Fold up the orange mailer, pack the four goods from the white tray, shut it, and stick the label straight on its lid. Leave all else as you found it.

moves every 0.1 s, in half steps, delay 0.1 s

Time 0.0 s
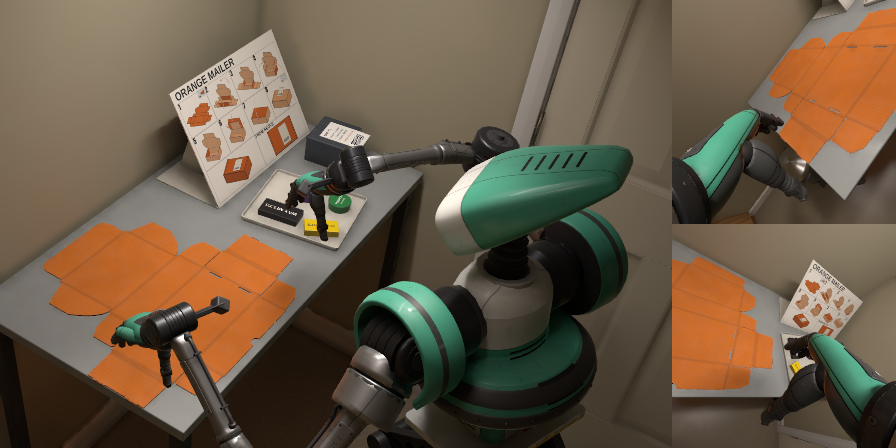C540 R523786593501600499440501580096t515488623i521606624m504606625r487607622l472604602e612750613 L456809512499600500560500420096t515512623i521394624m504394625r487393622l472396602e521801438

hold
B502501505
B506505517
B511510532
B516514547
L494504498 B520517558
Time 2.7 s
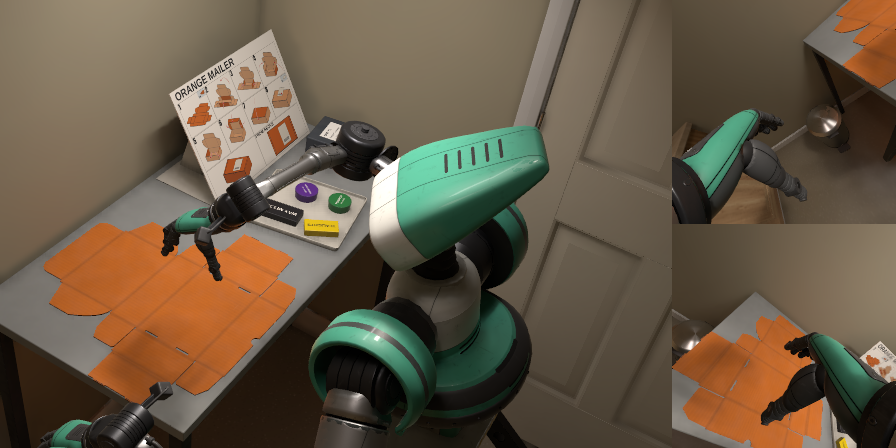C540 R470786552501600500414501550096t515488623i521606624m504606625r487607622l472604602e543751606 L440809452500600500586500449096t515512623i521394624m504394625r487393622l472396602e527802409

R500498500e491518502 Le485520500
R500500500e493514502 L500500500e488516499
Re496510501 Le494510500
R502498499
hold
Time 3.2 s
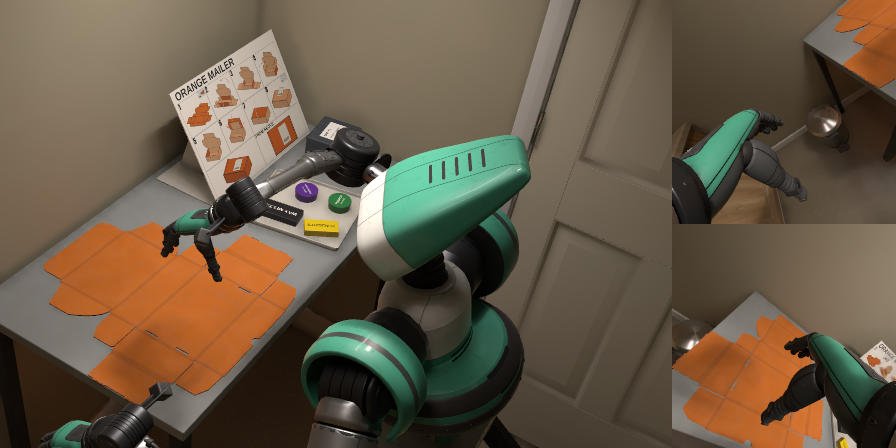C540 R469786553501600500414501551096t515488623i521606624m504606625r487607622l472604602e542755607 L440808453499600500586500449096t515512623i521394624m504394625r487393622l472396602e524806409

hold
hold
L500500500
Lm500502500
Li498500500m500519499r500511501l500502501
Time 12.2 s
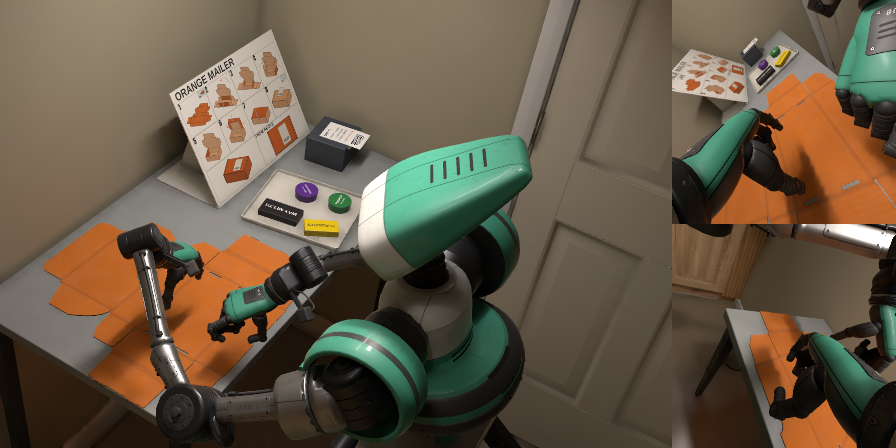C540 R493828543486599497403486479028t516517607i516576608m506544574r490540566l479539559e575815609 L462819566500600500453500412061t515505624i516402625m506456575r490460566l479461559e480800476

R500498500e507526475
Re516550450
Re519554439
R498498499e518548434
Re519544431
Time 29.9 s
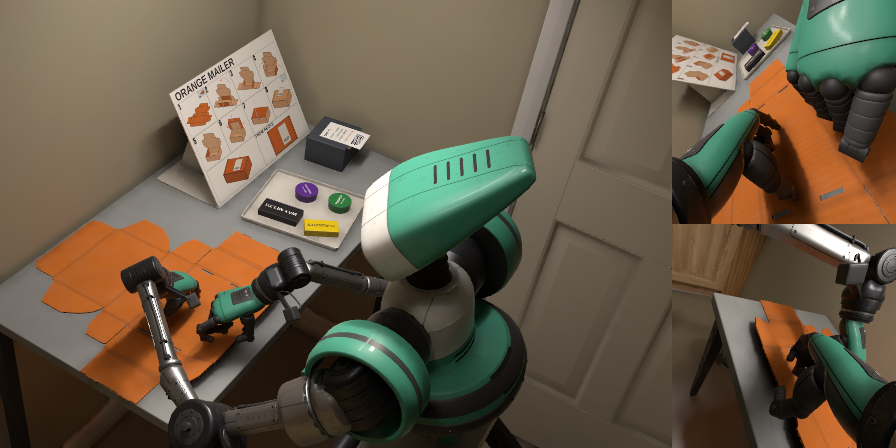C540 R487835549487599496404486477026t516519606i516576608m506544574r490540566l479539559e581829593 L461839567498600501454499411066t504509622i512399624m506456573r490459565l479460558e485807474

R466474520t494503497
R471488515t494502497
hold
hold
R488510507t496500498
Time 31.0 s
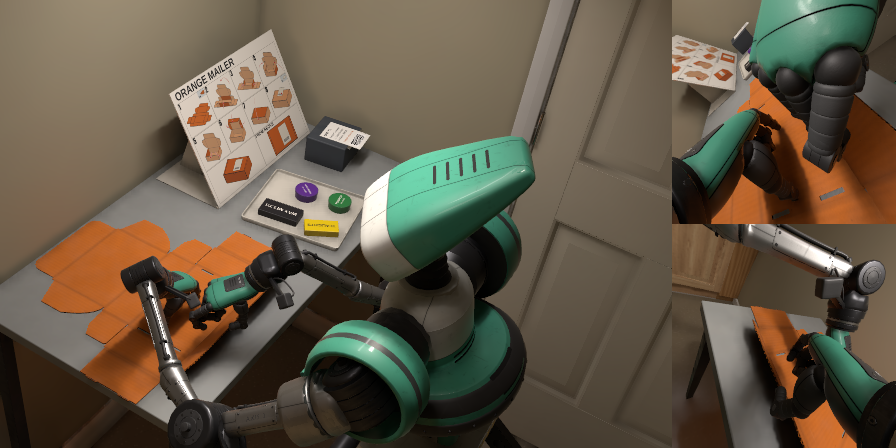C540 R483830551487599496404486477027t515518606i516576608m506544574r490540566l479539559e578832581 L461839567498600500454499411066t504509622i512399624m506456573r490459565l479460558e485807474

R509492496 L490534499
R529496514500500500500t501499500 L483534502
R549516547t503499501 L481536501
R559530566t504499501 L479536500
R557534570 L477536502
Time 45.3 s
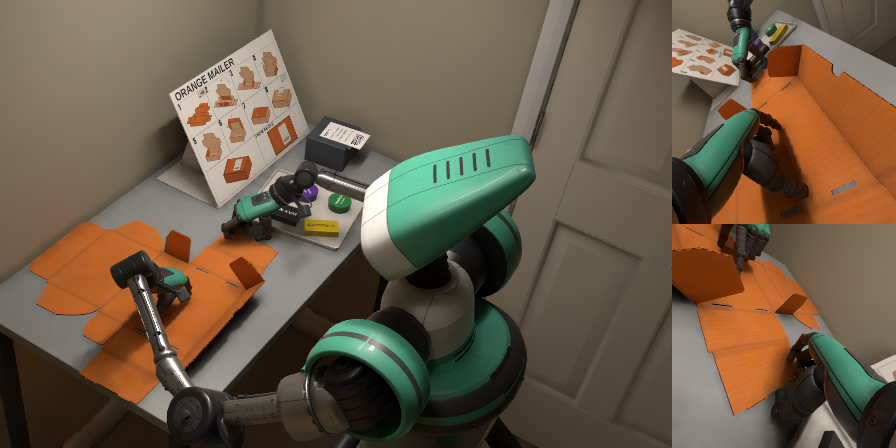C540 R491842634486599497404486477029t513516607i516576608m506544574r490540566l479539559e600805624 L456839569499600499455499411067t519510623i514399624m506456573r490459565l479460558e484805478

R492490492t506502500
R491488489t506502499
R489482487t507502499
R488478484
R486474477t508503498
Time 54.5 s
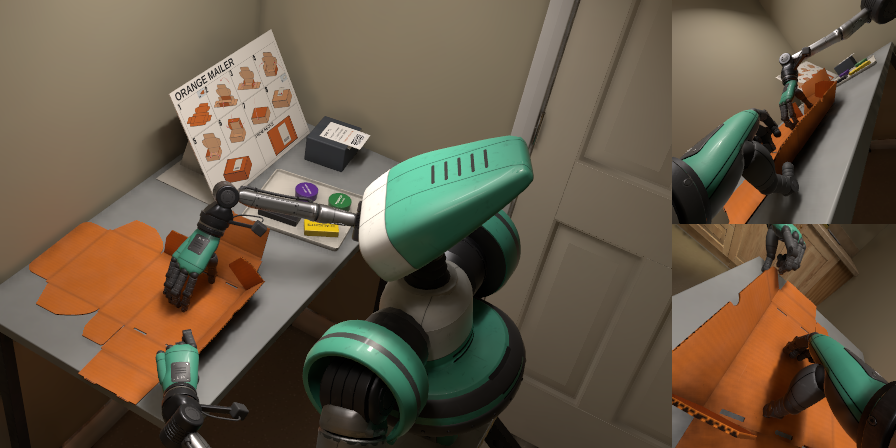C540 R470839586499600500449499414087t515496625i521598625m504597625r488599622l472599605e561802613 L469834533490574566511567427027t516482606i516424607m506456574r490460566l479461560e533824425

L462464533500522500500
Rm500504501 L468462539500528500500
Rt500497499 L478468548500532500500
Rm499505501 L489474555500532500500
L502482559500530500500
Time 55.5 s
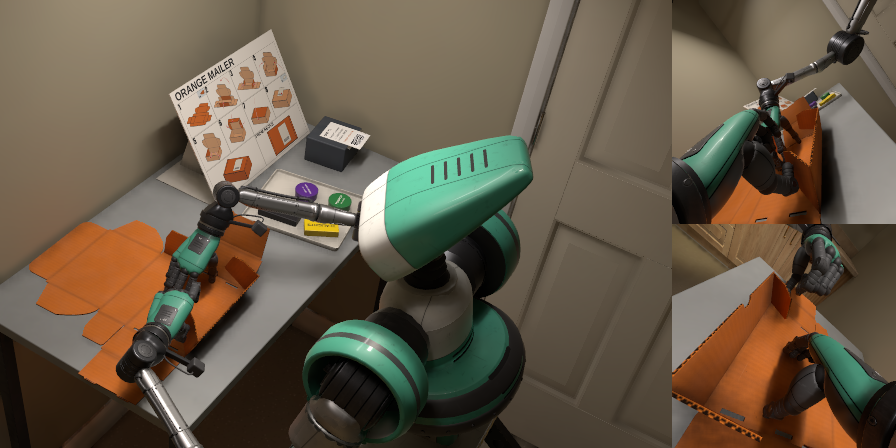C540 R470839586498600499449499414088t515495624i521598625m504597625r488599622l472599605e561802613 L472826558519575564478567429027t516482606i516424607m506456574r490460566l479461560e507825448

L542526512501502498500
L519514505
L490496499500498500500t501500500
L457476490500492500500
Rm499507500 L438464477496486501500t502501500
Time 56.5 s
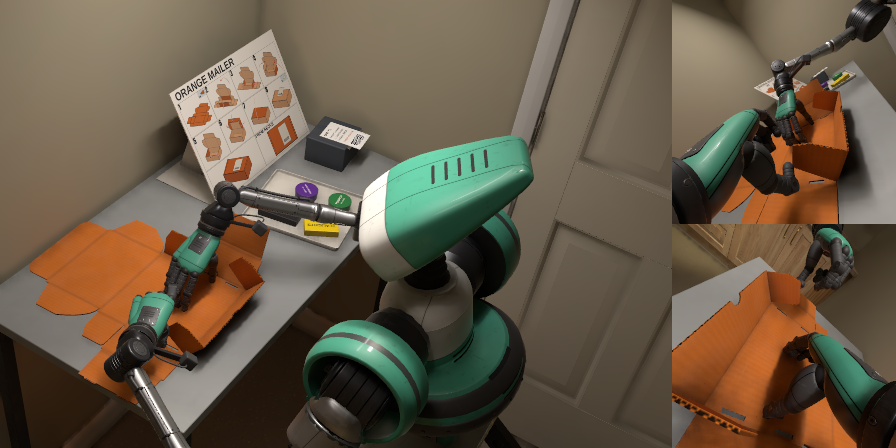C540 R470839587498600500449499414089t515495624i521598625m504599625r488599622l472599605e561802613 L453823547505584553494554416027t516482606i516424607m506456574r490460566l479461560e500818442

L410514488475476501500
Rt500499500 L416526504473476499500
L421534516474476497500
L423536522474476497500
L425538525472476496500
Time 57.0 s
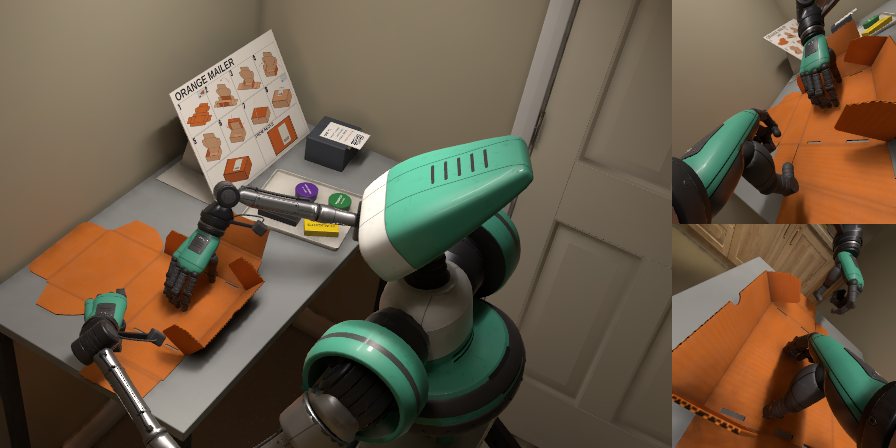C540 R470839587498600500449499414089t515495625i521598625m504599625r488599622l472599605e561802613 L430830546497595532515532406027t516482606i516424607m506456574r490460566l479461560e490811450

L426540527472476496500
Rm499506501 L435540526478480498500
L455540519484486498500
L474540511490492499500
Rm499505500 L490538506
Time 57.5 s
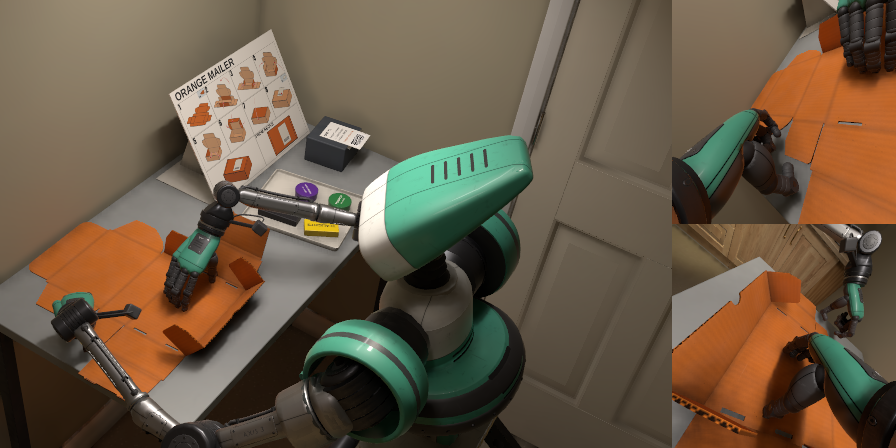C540 R470839587498600499449499414089t515495625i521598625m504599626r488599622l472599605e561802613 L416840550496599513530514406027t516482606i516424607m506456574r490460566l479461560e483806464

Rm499505500 L497532503
L499518502
L499516502500500500500
hold
Rt501499499
R499522502 L501514504
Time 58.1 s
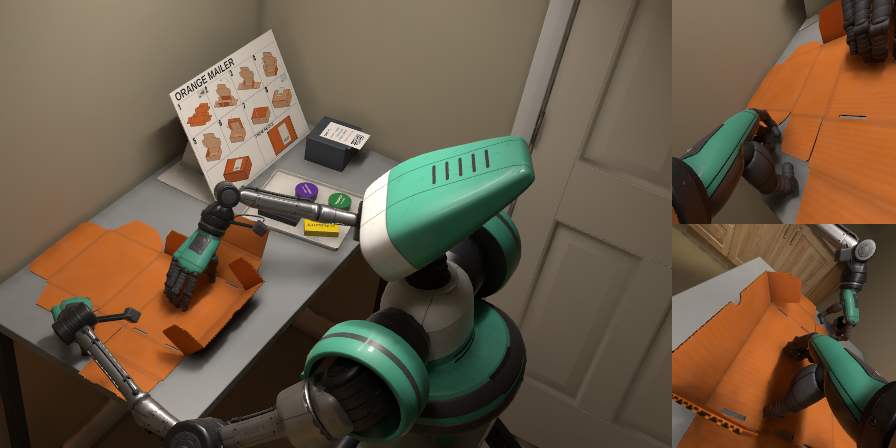C540 R470839586498600500449499414089t514495625i521598625m503599625r488599622l472599605e561802613 L415842550495599513531514406027t516482606i516424607m506456574r490460566l479461560e484807465

R499528502 L506512510
R499532502m500504501 L508510517
L509506519t502501501
Rt501501501 L506504514501498498500
L504502509
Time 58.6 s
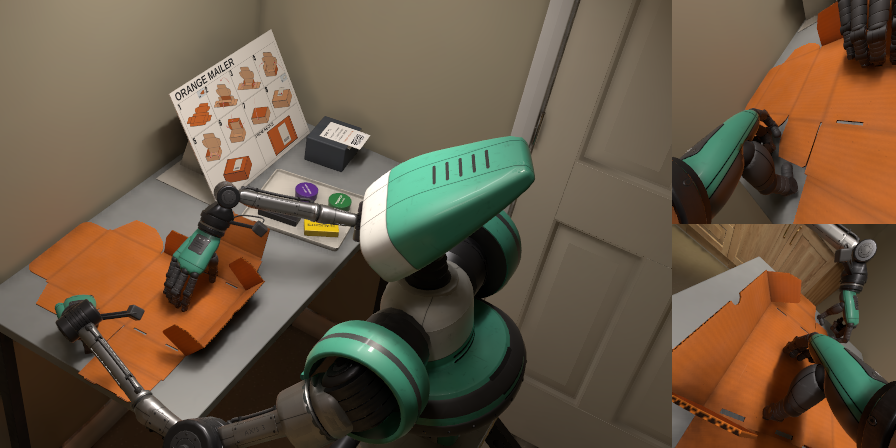C540 R470839586498600500449498414090t515493623i521598625m504599625r488599622l472599605e561802613 L417842552495599512531513406028t514483607i516424607m506456574r490460566l479461560e484807466

Rt500502501 L502502509t504500500
hold
Rt500503501 L502500507
Rm499506501 L502498507
L502494509t505499499
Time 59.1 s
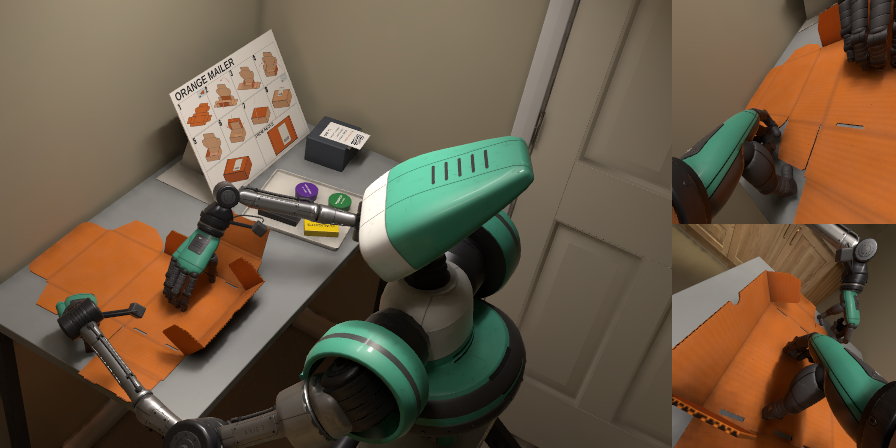C540 R469839586498600500449498414090t515493624i521598625m504598625r488599622l472599605e561802613 L417842552496599513531513406028t514483607i516424607m506456574r490460566l479461560e484807466

Rt500504501 L503490511t505499499
L505486514t506499499
Rm498506501 L505484514
L506482516
Rt499505500m498507501 L509478521t507498499
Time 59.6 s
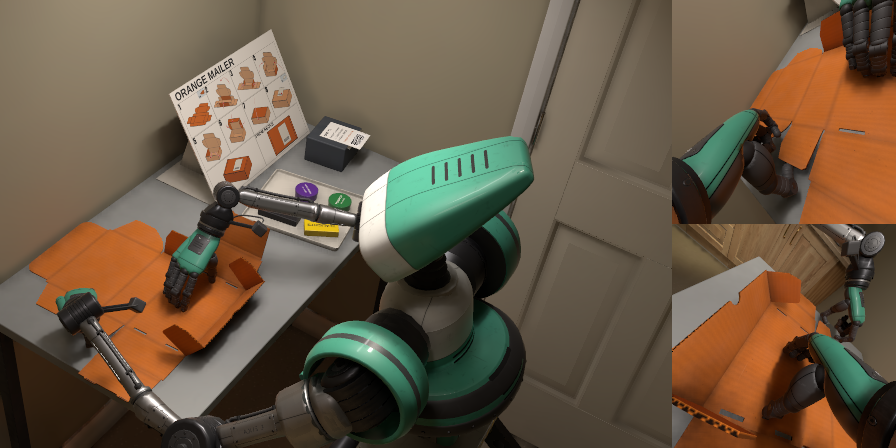C540 R470839586498600500449499414090t515494624i521598625m504598625r488599622l472599605e561802613 L417837553496599513531513406029t514484607i516424607m506456574r490460566l479461560e483806466

L511474526
L514472531
Rt500506501 L513480528
Rt500506501 L509496521500500500500t507499499
L505508514
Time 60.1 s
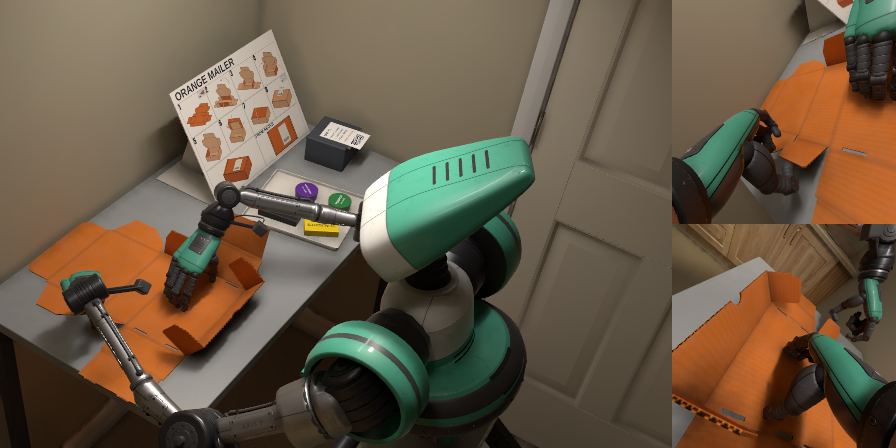C540 R470839587498600500449499414090t515494624i521598625m504599625r488599622l472599605e561802613 L419829557495599513531514406026t517481606i516424607m506456574r490460566l479461560e482804468

hold
Rt500506501 Lt504501500
Lt503502500
Rm499505501 L499508502
Rt500506502 L492498490t502503500
L484504477t501503500
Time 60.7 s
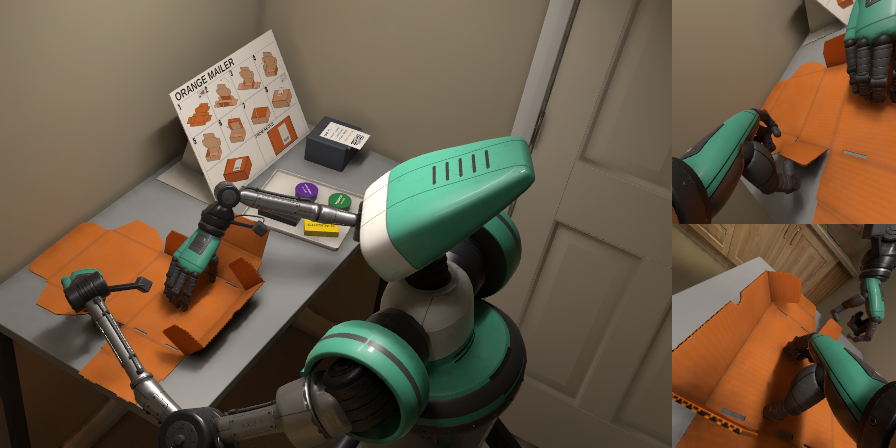C540 R470839587498600500449499414089t515495624i521598625m504600625r488599622l472599605e561802613 L420829557495599513531513406026t520481606i516424607m506456574r490460566l479461560e482804467

L479530465t497501500
R501532502m499504501 L479560465t496500500
L482570476
L491558495
Rm499504501 L506532522
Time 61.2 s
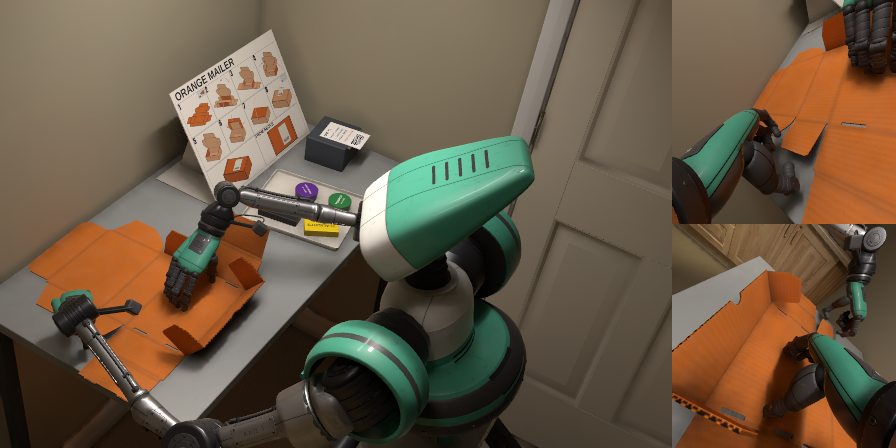C540 R470839587498600500449499414089t515495625i521598625m504599625r488599622l472599605e561802613 L416840549495599513531514406027t517482606i516424607m506456574r490460566l479461560e484807464

L513502535502502501500
L511476528506502502500
Rt500505500m499503501 L509462521512506503500
L512462524515512504500
L518466534520516503500
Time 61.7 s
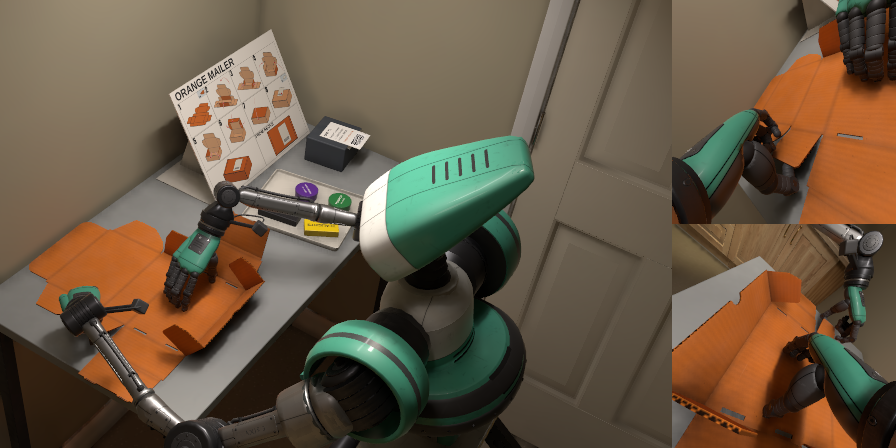C540 R470839587498600500449499414089t515495624i521598625m504599625r488599622l472599605e561802613 L419836556494598519527520406027t516482606i516424607m506456574r490460566l479461560e485808465

L524468542522520504500
Rt500506501 L526474549524522504500t500501500
L527484551524524503500
Rm499502501 L531500554521524500500
L532516559515524500500
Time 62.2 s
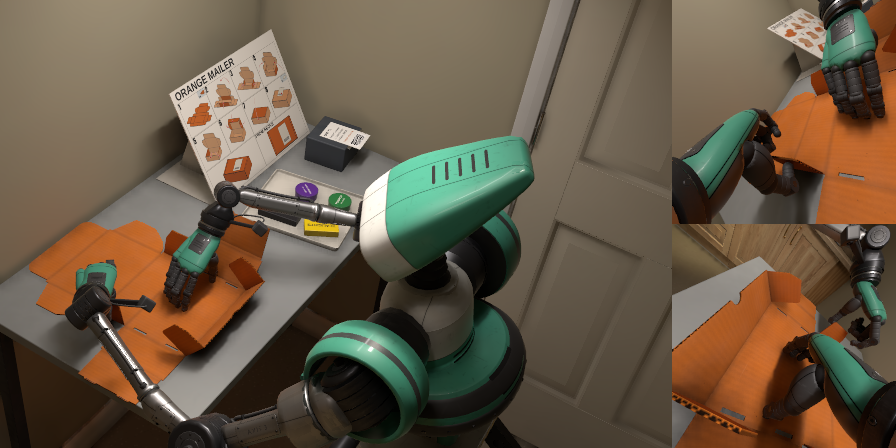C540 R470839587498600500449499414089t515495624i521598625m504599625r488599622l472599605e561802613 L427828568497591540507540409028t516483606i516424607m506456574r490460566l479461560e486810471

Rt500507501 L530534558508518500500
L521552551504508499500
L513550537
Rt500507502 L505530518
L495498496
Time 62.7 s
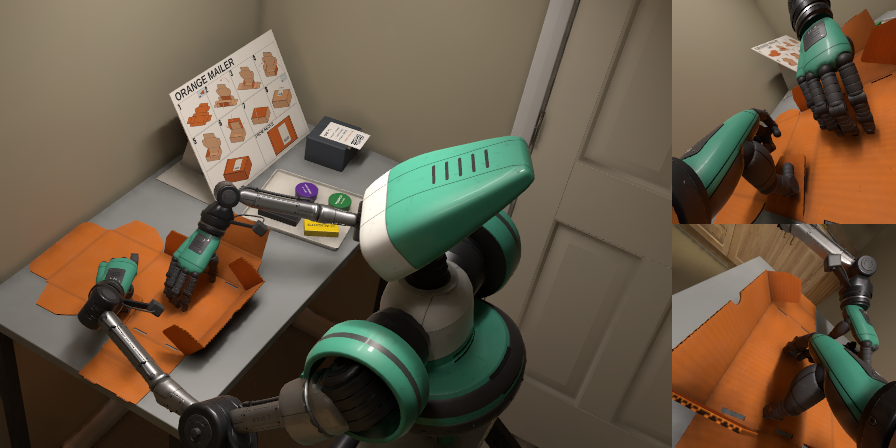C540 R470839587498600500449499414089t515495624i521598625m504600625r488599622l472599605e561802613 L434837581501589546497546411028t516483606i516424607m506456574r490460566l479461560e489812480

Rm499501502 L484466477498494499500
L472446459496488499500e483488458
L465442447492484500500
L463450438488484499500
Rm498501501 L464462426484484498500
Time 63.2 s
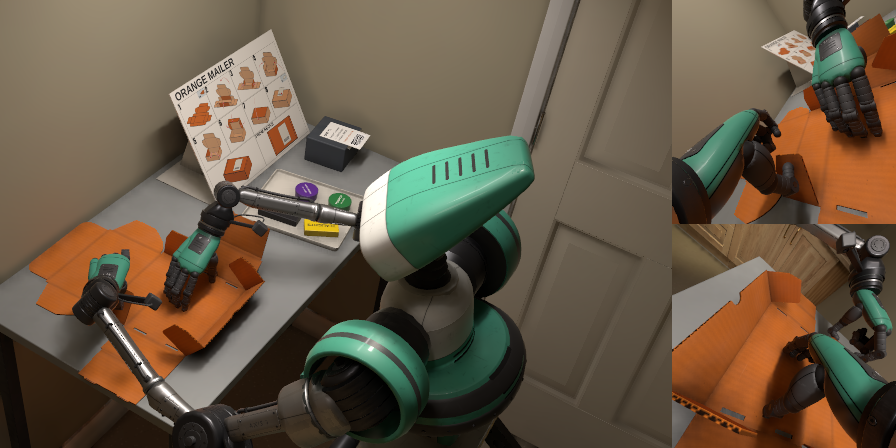C540 R470839587498600500449499414089t515495625i521598625m504599625r488599622l472599605e561802613 L429825571497591542506542409028t516483606i516424607m506456574r490460566l479461560e485808470

L469474431482486491500
Rt499507501 L477482454486488477500
Rm499501501 L484488481492490462500
Rt500507501 L489492503495490451500
L493494517496488445500
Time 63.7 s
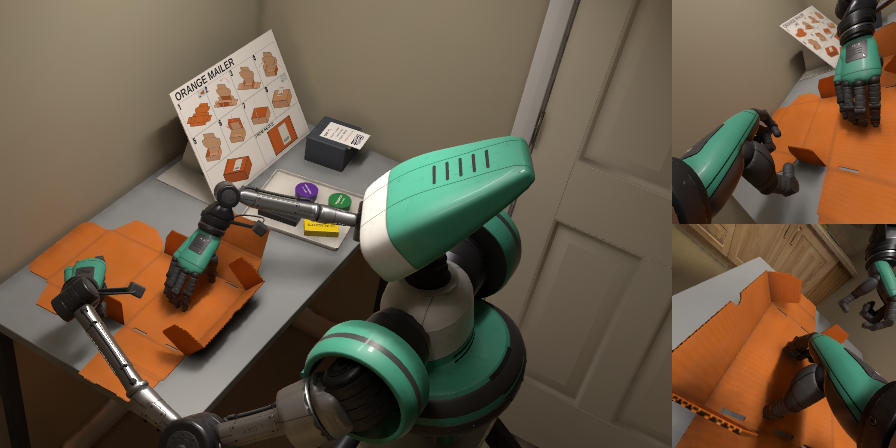C540 R470839586498600500450499414089t515495624i521598625m504599625r488599622l472599605e561802613 L424818557512594532524528407028t516483606i516424607m506456574r490460566l479461560e481802468

L494496523497488443500
Rm499500502 L493498525499490442500
L495500526499490444500
Rt500508501 L497502520498492454500
L497502512500496477500
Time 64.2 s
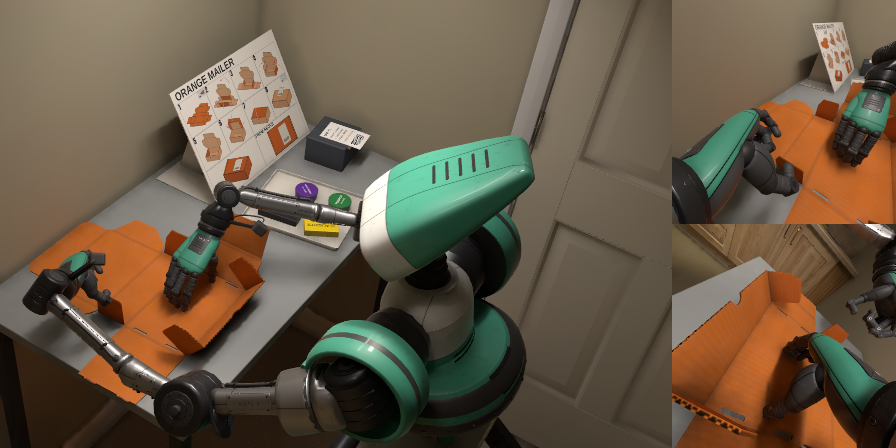C540 R470839587498600500450499414089t515495624i521598625m504599625r488599622l472599605e561802613 L425816563554576535545508411028t516483606i516424607m506456574r490460566l479461560e478792482

hold
hold
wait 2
Rm499499501
L493506502
L491508504
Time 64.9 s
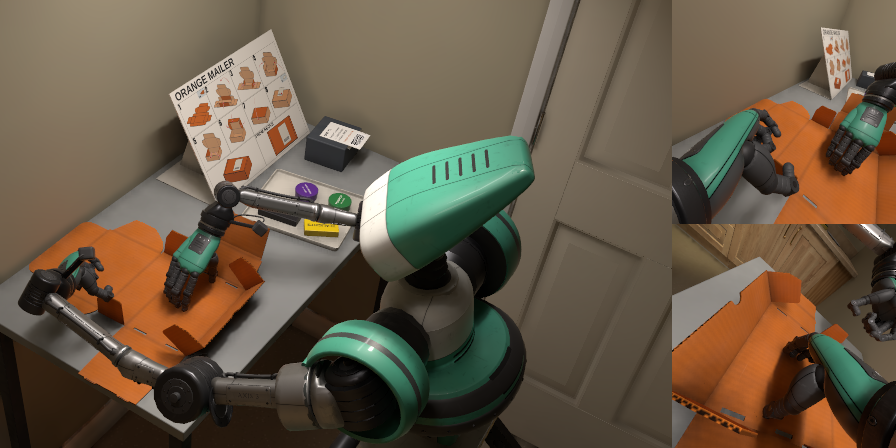C540 R470839587498600500450498414089t515495624i521598625m504599625r488599622l472599605e561802613 L425816564558573536546506412028t516483606i516424607m506456574r490460566l479461560e478792483

hold
hold
Rt500509501 L495502503
Lt505497502i500496502m500500502
Lt529483503i500479508m499499518r500501508l500500501
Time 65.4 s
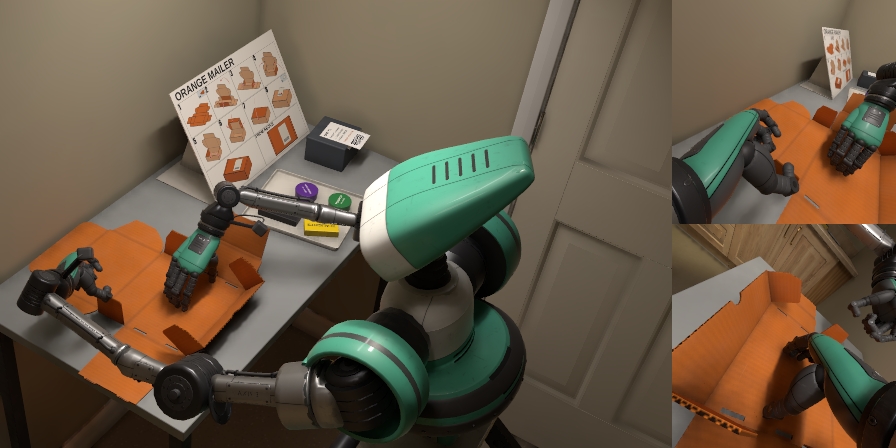C540 R470839587498600500450499414089t515494624i521598625m504599625r488599622l472599605e561802613 L424816564558573536546506412028t517483607i516423608m506456574r490460566l479461560e478791484

Lt547463496i502456504m497467547r498488538l499499519
Lt547445481i505444490m497414541r492444553l492475541
Rt500509502 Lt522437469i508460487m499395508r493401525l481432534
Rm499498502 Lt495446468i509477485m501422481r494409494l482419506
Rt500510502 Lt485467480i506491492l485442485
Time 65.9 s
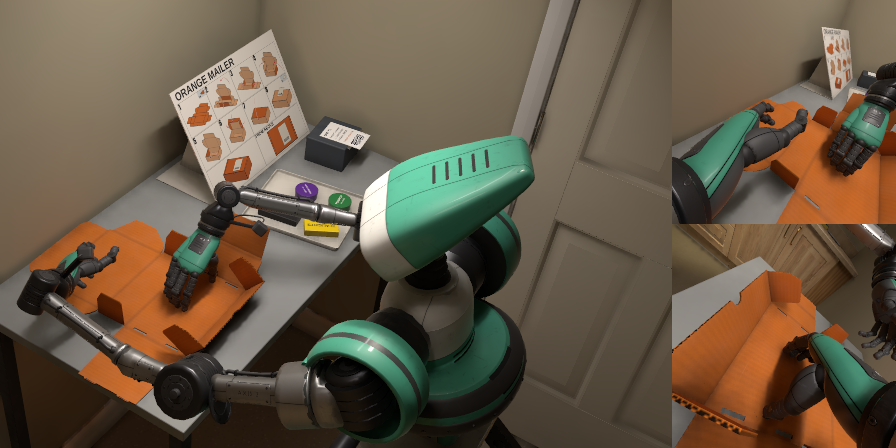C540 R470839587498600500450499414089t515495624i521598625m504599625r488599622l472599605e561802613 L424816564558573536546506412038t570411582i523361602m504355610r483372611l462401602e478791484

Lm501492491r500485488l498478484
Lt493495499i501498498m500498497r500495495l501495494
L504520501t496498501
L515546500t497500502l500498498
L519562499499498498500t501501501
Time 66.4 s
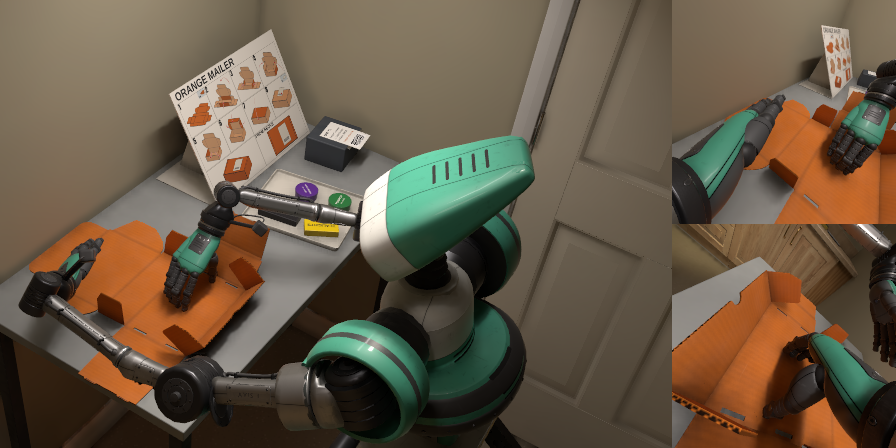C540 R470839587498600500450499414089t515495624i521598625m504599625r488599622l472599605e561802613 L426820564558573535546506411030t556396575i526357597m504347602r482355598l460378585e479795482

L521564500t500500499
L521558500500500500500t500499499
Rm500497501 L519550499
L518538497
L514528495
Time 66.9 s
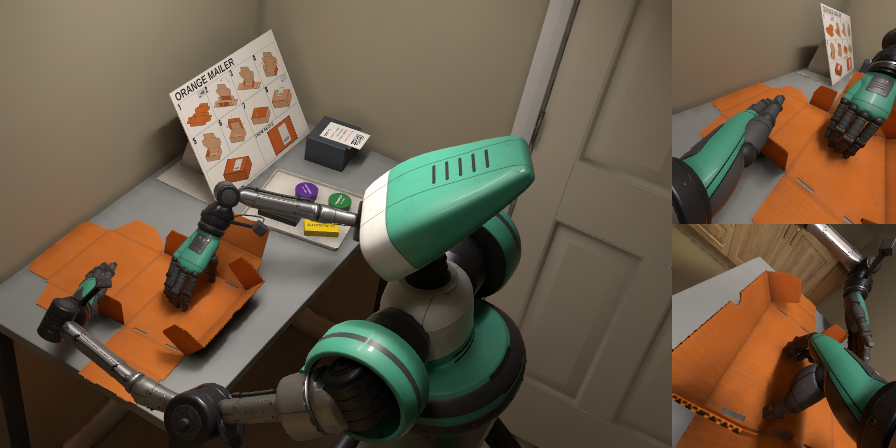C540 R470839587498600500449499414089t515495624i521598625m504599625r488599622l472599605e561802613 L433834563558573535546506412029t556396574i526357597m504347602r482355598l460377585e484805478

L512516493501500498500
L513504489502502499500
Rm499497502 L513494489506504500500
L515490490508504500500e504510476
Rt499510502 L513494489510506503500e507514475
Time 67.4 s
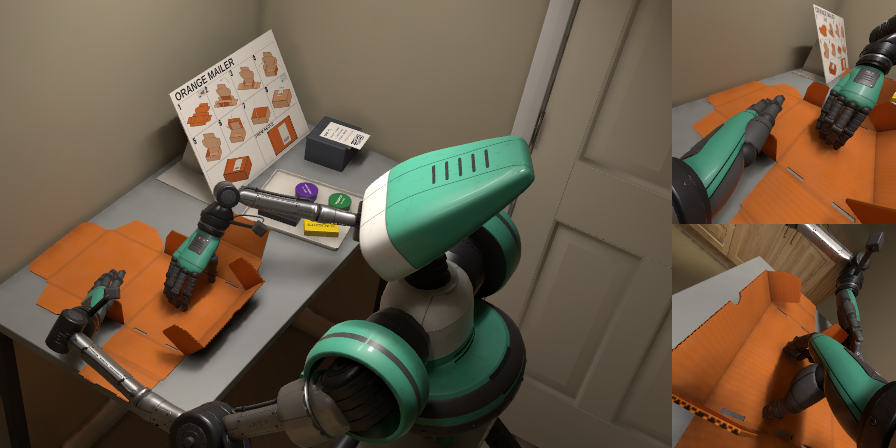C540 R470839587498600500449499414089t515495624i521598625m504599625r488599622l472599605e561802613 L438834560558572537545510411029t556396574i527357597m504347602r482355598l460377585e486809472

L512498487514508508500e512518478
L512504487520508512500
Rt499510501 L512504487519510514500
L511506489519512514500r501501501
L511508491517512513500
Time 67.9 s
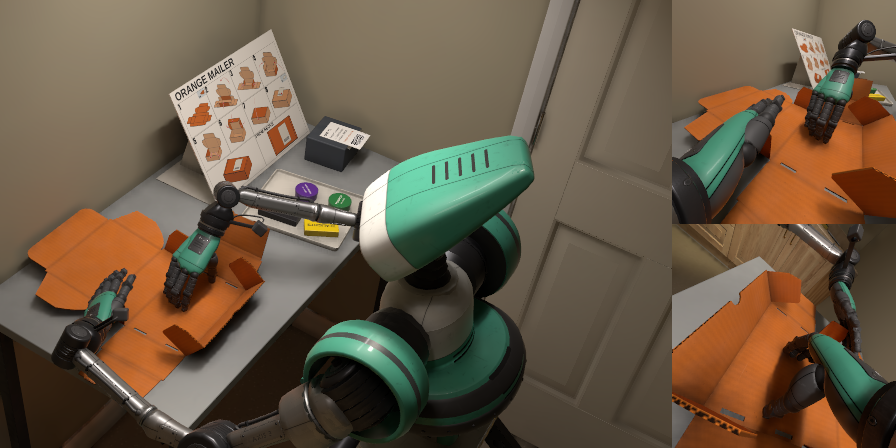C540 R470839587498600500449499414089t515495624i521598625m504599625r488599622l472599605e561802613 L441833557554572544534529411029t556396574i527357597m504347602r481354596l460377585e490814467

Rt499509501 L511512491517514515500r502502502
L510512488517516515500r502502503
L510512488515516514500r502502503l501501501
Rt499510502m499497502 L510514486512516516500
L512516487510518515500r502504505
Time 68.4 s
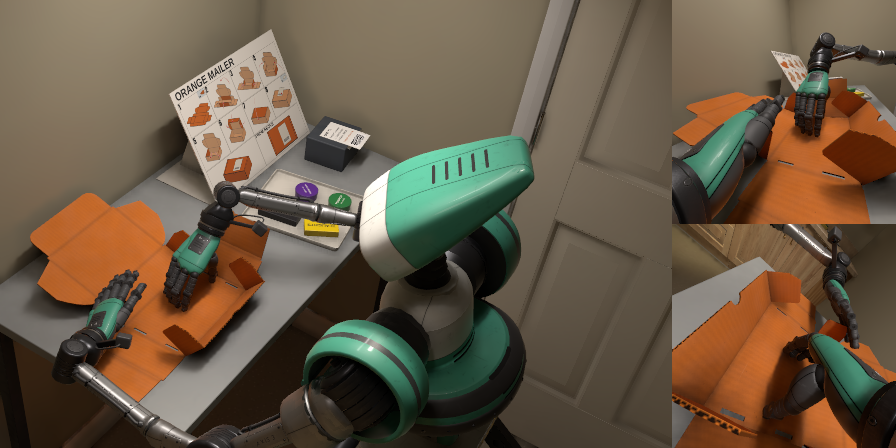C540 R470839586498600500450499414089t515494624i521598625m504599625r488599622l472599605e561802613 L444834553549573548516546413029t556396574i527357597m504347602r482353595l459377584e492816466

L512516487508520515500l502501502
L512518487506520514500r501504505
L513520485505520512500r501504504
L515520483502520509500r500504504l503502503
Rm499496501 L515522483500518508500
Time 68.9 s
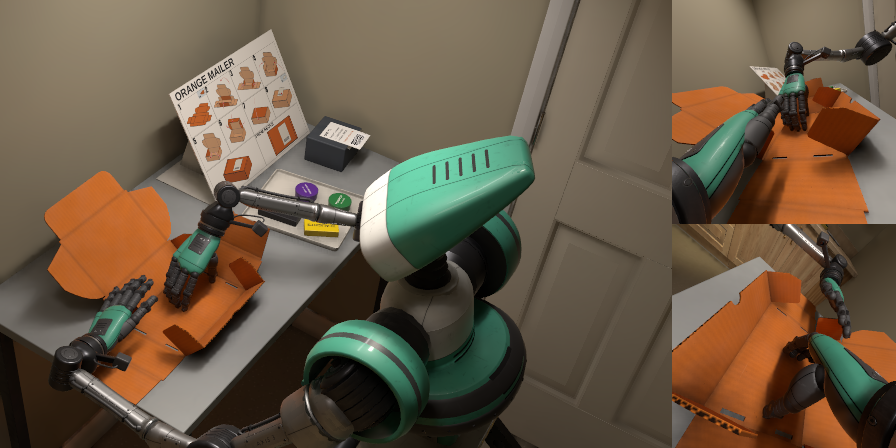C540 R470839586498600500449498414089t515495625i521598625m504599625r488599622l472599605e561802613 L447836549546576546494554416029t556396574i527357597m504347602r484357599l459374581e491816466

L514524485498518506500r499502502l503504505
L516524486498516501500l502505507
L516526488496514501500
L516526488494514500500r498501501l501506508
L513524491492510498500l500509511
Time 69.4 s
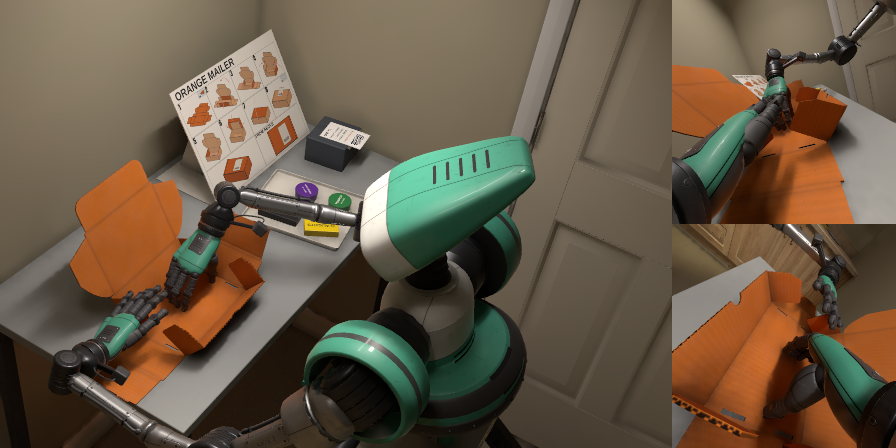C540 R470839586498600500449499414089t514494624i521598625m503599625r488599622l472599605e561802613 L451838545547578542480555419029t556396574i527357597m504347602r483358600l462371578e491816465

Rt500509501m500496502 Lr499498498l500510512
Lr500497497
Ll499512513
Ll498511511
Ll498511511
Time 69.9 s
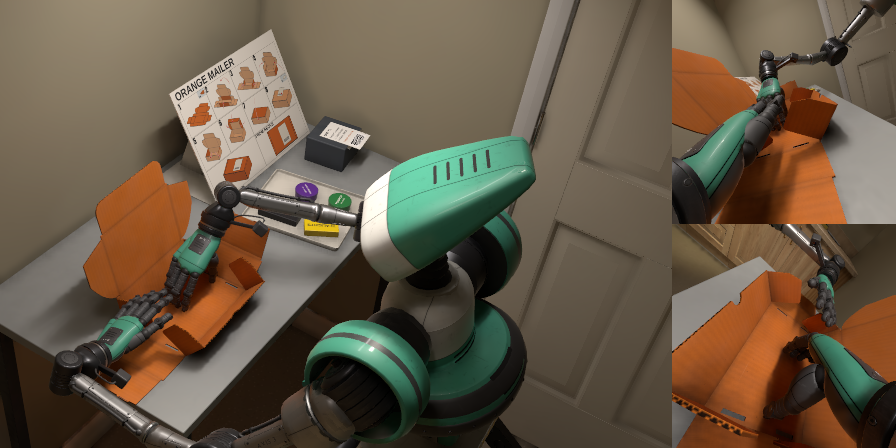C540 R470839586498600500449499414089t514495624i521598625m503599625r488599622l472599605e561802613 L452838544547578541478555420029t556396574i527357597m504347602r482355598l464375582e492816465

Rm501496502 Ll497511510
Ll496511511
Rt501509502 Ll495509509
hold
R501510502 Ll494510509
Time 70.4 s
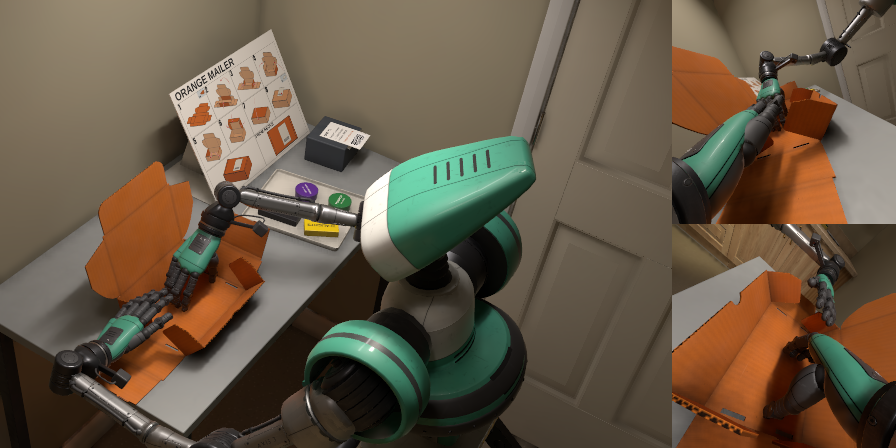C540 R470839586497600500449499414089t515495624i521598625m504599625r488599622l472599605e561802613 L452838544547578541477555420029t556396574i527357597m504347602r482355598l464377584e492816465

R503472503502498494500t501509501 Ll494510510
R507434498m501495501 Ll493510510
R512408495t500496499m500501499 Ll492510510
R531420484t500492499m500503498 Ll492512512
R560448471e538494529 Ll493513512
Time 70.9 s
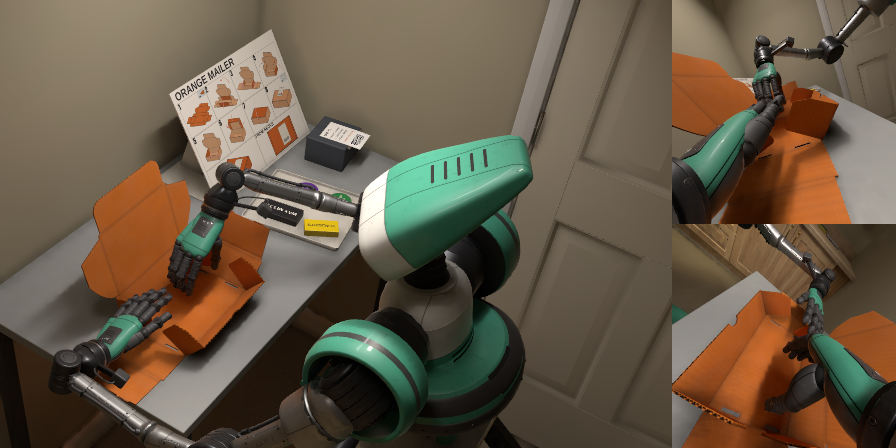C540 R474822585499600501450500413083t515499625i521598625m504597626r488599622l472599605e562797616 L451838544546578541477556420029t556396574i527357597m504347602r482355598l460375583e491816465

R579472464
R588486460 Ll495514513
R591498457 L502524499488500490500
R589514456
R585530457
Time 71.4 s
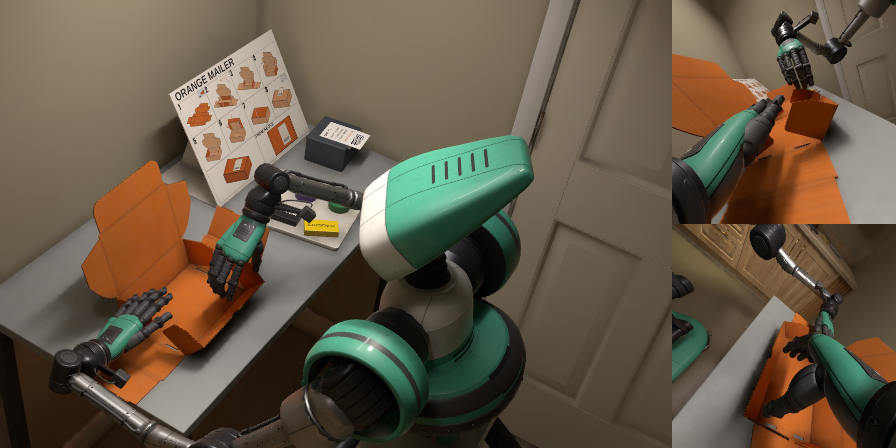C540 R498818574499600501450500414088t515496625i521598625m504598625r488599622l472599605e579801623 L452837544546578541477556421029t556396574i527357597m504347602r482355598l459376584e491816465

R578548459 Ll496514512
R559560468
R531564484 Ll496514512
R501552498
R476528510 Ll496513511
